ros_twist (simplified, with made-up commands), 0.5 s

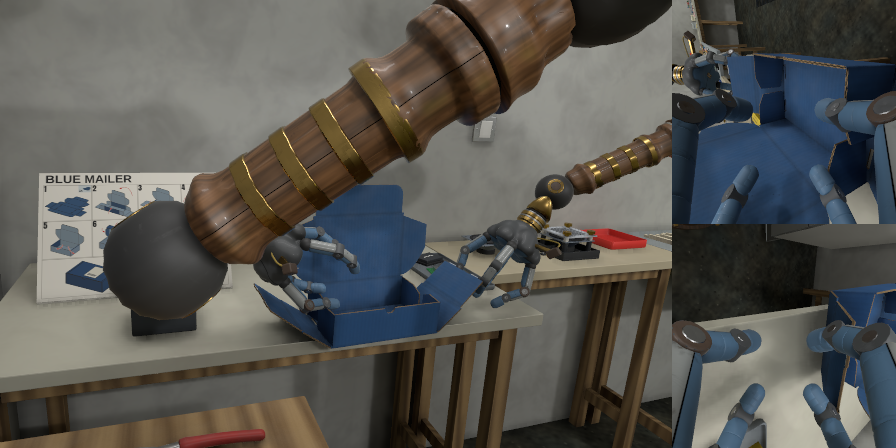R 543 -181 61, 9 62 -78, 78 44 44, 70, tips 0 -45 179, 45 0 179, 0 44 179, -44 0 179. L 607 168 115, -12 -87 -48, -63 44 -64, 91, tips 0 55 179, 55 0 179, 0 -55 179, -55 0 179. Base. Camera -192 643 457, 84 -49 -24, -50 -87 5

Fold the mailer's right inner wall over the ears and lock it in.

right_twist: {linear: {x: 0.022, y: 0.144, z: 0.084}, angular: {x: 0.24, y: -0.03, z: 0.00}}
right_gripper: {position: 0.070}
right_thumb: {thumb_x: 0.000, thumb_y: 0.000, thumb_z: 0.000}
right_index: {index_x: 0.000, index_y: 0.000, index_z: 0.000}
right_middle: {middle_x: 0.000, middle_y: 0.000, middle_z: 0.000}
right_ring: {ring_x: 0.000, ring_y: 0.000, ring_z: 0.000}
left_twist: {linear: {x: 0.000, y: -0.001, z: 0.000}, angular: {x: 0.00, y: 0.00, z: 0.00}}
left_gripper: {position: 0.093}
left_thumb: {thumb_x: 0.000, thumb_y: 0.000, thumb_z: 0.000}
left_index: {index_x: 0.000, index_y: 0.000, index_z: 0.000}
left_middle: {middle_x: 0.000, middle_y: 0.000, middle_z: 0.000}
left_ring: {ring_x: 0.000, ring_y: 0.000, ring_z: 0.000}
cmd_vel: {linear: {x: 0.000, y: 0.000}, angular: {z: 0.000}}
